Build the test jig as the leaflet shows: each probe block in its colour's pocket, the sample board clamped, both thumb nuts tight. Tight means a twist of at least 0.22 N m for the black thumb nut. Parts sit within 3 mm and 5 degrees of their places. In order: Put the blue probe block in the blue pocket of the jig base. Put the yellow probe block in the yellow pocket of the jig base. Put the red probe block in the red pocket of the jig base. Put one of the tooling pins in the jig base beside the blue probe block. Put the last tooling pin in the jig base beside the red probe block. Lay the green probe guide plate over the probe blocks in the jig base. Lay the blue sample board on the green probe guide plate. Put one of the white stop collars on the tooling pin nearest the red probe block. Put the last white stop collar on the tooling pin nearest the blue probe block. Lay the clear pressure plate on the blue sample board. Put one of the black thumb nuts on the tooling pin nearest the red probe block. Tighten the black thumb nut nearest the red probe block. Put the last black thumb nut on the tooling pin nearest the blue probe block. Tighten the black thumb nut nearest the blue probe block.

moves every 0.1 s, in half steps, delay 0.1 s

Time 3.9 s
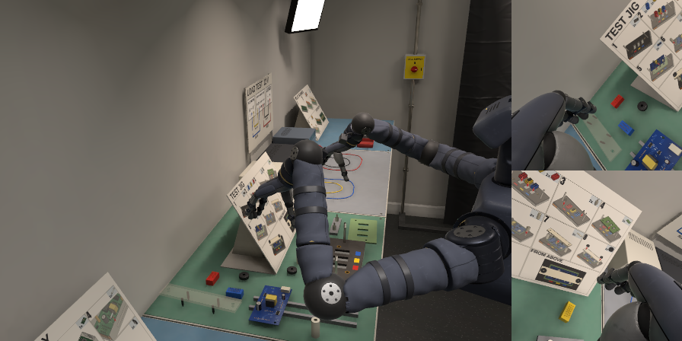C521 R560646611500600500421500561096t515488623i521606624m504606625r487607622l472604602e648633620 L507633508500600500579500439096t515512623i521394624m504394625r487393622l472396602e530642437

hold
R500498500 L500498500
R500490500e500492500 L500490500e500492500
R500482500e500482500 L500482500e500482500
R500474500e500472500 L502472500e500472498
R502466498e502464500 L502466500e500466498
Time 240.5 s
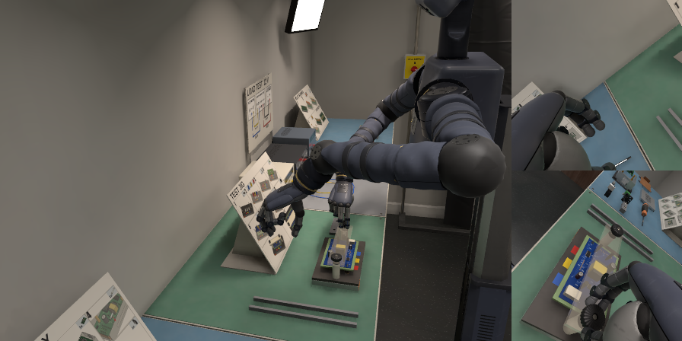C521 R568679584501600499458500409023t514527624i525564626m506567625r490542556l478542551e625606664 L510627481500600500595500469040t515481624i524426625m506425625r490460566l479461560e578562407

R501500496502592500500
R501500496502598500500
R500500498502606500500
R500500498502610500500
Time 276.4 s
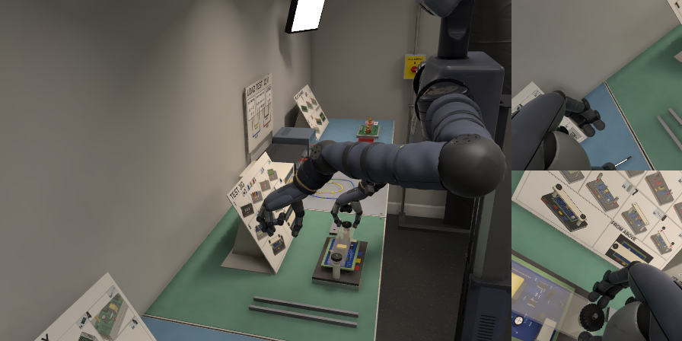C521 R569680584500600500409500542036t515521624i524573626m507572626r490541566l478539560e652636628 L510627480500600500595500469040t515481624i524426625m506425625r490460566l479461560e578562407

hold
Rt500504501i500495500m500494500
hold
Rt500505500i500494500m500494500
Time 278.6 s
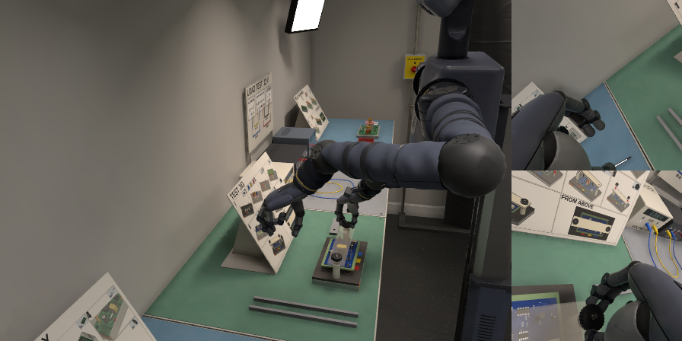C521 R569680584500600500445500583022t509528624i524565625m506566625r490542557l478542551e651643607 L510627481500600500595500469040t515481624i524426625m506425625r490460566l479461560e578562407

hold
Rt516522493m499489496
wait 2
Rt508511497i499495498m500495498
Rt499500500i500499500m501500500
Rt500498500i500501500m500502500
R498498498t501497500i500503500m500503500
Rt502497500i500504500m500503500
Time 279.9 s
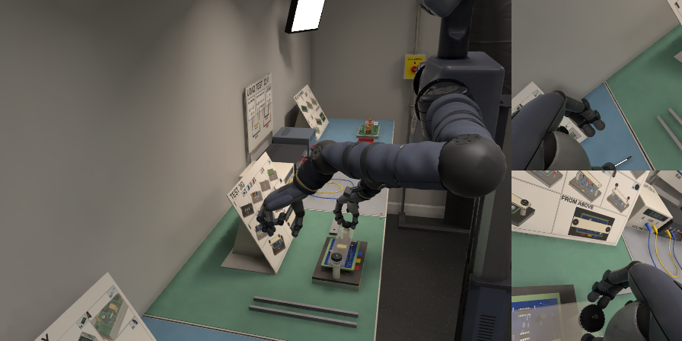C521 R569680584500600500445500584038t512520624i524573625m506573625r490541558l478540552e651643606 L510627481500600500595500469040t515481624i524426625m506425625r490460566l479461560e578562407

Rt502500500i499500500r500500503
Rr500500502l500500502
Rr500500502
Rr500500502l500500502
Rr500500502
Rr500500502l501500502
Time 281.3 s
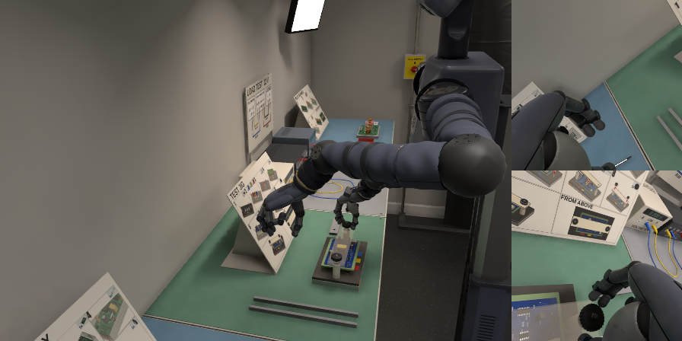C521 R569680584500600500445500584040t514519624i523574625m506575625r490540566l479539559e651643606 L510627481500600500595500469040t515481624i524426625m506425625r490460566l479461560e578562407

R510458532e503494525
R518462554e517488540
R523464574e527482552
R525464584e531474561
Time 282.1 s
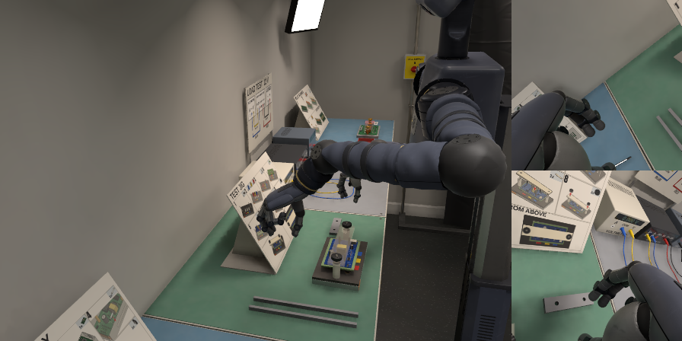C521 R576665609500600500445500584040t514519624i523574625m506575625r490540566l479539559e660635626 L510627481500600500595500469040t515481624i524426625m506425625r490460566l479461560e578562407

R520476545e524470535
R519480530e519476526
R511490516e510486514
Re502494502
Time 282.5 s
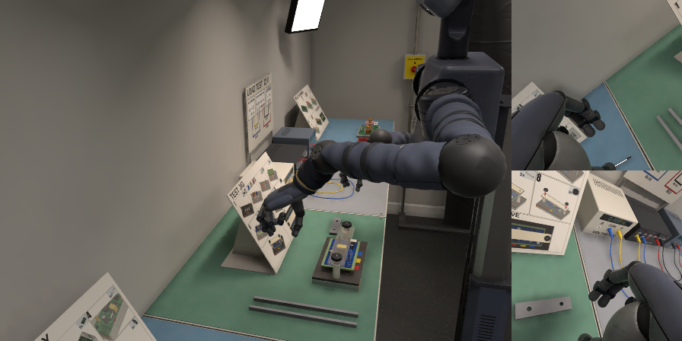C521 R580660619500600500445500584040t514519624i523574625m506575625r490540566l479539559e665629634 L510627481500600500595500469040t515481624i524426625m506425625r490460566l479461560e578562407

R500500500
hold
hold
hold
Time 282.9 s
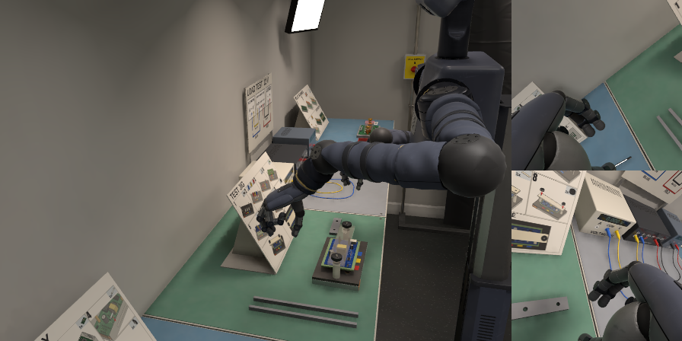C521 R581660620500600500445500584040t514519624i523574625m506575625r490540566l479539559e666628635 L510627481500600500595500469040t515481624i524426625m506425625r490460566l479461560e578562407

hold
hold
hold
hold
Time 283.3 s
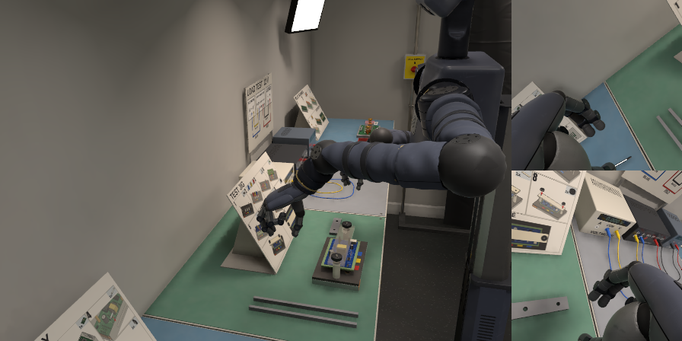C521 R581660620500600500445500584040t514519624i523574625m506575625r490540566l479539559e666628635 L510627481500600500595500469040t515481624i524426625m506425625r490460566l479461560e578562407

hold
hold
hold
hold
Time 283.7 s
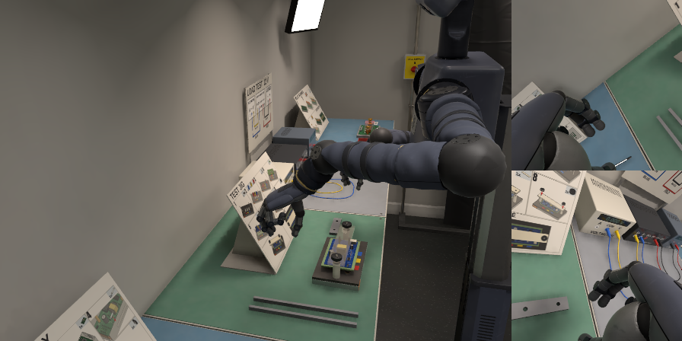C521 R581660620500600500445500584040t514519624i523574625m506575625r490540566l479539559e666628635 L510627481500600500595500469040t515481624i524426625m506425625r490460566l479461560e578562407

done
